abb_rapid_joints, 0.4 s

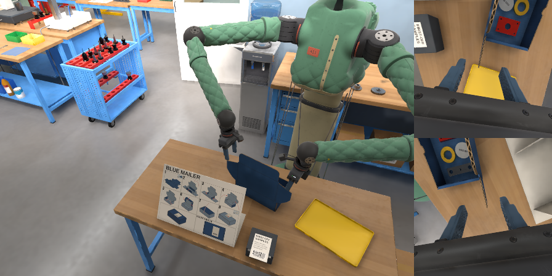R joints 96 41 -120 103 92 -55 -30, 760 -162 259, 2 16 -99, 100 0 2, 58. L joints 71 45 -87 104 78 -74 -32, 759 164 259, 2 -16 -99, -100 -1 -2, 60. Torso joints 923. Base. Camera 1587 369 1212, -58 -48 -65, -61 79 -4
T_ROB_R: MoveAbsJ [95.9,40.6,-120.4,103.2,92.0,-54.5,-30.3], vmax, fine, tool0;
T_ROB_R: g_MoveTo 58.4;
T_ROB_L: MoveAbsJ [71.1,45.3,-87.0,103.5,77.8,-74.3,-31.7], vmax, fine, tool0;
T_ROB_L: g_MoveTo 59.9;
Set_torso [923.4];
Set_base [0.0,0.0,0.0];

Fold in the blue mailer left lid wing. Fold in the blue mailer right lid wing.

T_ROB_R: MoveAbsJ [95.8,40.8,-120.4,103.1,92.1,-54.5,-30.6], vmax, fine, tool0;
T_ROB_L: MoveAbsJ [71.1,45.0,-87.0,103.3,77.8,-74.3,-31.6], vmax, fine, tool0;
Set_base [0.0,-0.1,0.0];
